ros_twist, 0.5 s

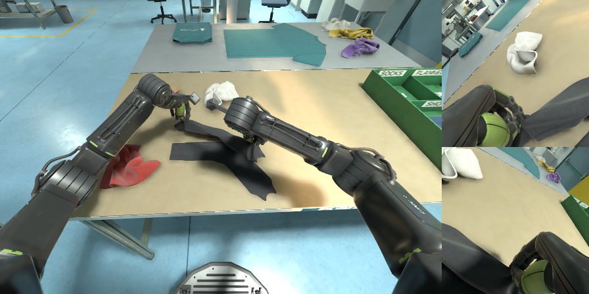R 520 -98 863, 1 -1 -100, 80 -60 1, 0, tips 13 51 119, 17 58 125, 3 56 124, -12 53 122, -27 55 110. L 629 142 863, 2 1 -100, -98 18 -1, 0, tips 16 -51 119, 27 -55 124, 3 -57 125, -12 -52 122, -27 -54 110. Base. Head 0 50. Camera 100 1 1333, 64 0 -77, 0 -100 0

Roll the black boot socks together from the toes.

right_twist: {linear: {x: -0.127, y: -0.022, z: 0.001}, angular: {x: -0.01, y: 0.00, z: -0.05}}
right_gripper: {position: 0.000}
right_thumb: {thumb_x: 0.000, thumb_y: 0.000, thumb_z: 0.000}
right_index: {index_x: 0.000, index_y: 0.000, index_z: 0.000}
right_middle: {middle_x: 0.000, middle_y: 0.000, middle_z: 0.000}
right_ring: {ring_x: 0.000, ring_y: 0.000, ring_z: 0.000}
right_little: {little_x: 0.000, little_y: 0.000, little_z: 0.000}
left_twist: {linear: {x: -0.113, y: -0.026, z: 0.001}, angular: {x: 0.00, y: -0.01, z: -0.05}}
left_gripper: {position: 0.000}
left_thumb: {thumb_x: 0.000, thumb_y: 0.000, thumb_z: 0.000}
left_index: {index_x: 0.000, index_y: 0.000, index_z: 0.000}
left_middle: {middle_x: 0.000, middle_y: 0.000, middle_z: 0.000}
left_ring: {ring_x: 0.000, ring_y: 0.000, ring_z: 0.000}
left_little: {little_x: 0.000, little_y: 0.000, little_z: 0.000}
cmd_vel: {linear: {x: 0.000, y: 0.000}, angular: {z: 0.000}}
head: {pan: 0.00, tilt: 0.00}
